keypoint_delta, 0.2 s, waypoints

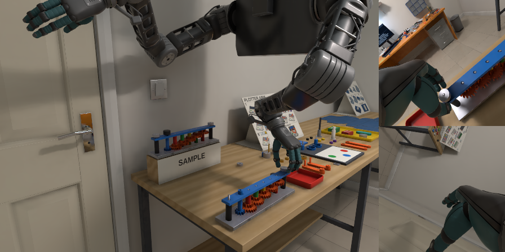R -322 -84 663, -87 44 21, -16 15 -98, 96, tips 15 -12 123, 21 106 124, 4 106 125, -13 107 122. L 325 357 862, 0 100 1, -53 -1 85, 35, tips 16 -22 124, 24 -71 125, 6 -72 125, -10 -40 64. Base. Camera 451, 0 23 97, 100 2 0

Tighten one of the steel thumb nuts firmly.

R499499500502503500502502500 L500498500479501487519501512t500501500i500500500m500500500r500500502 B500500500
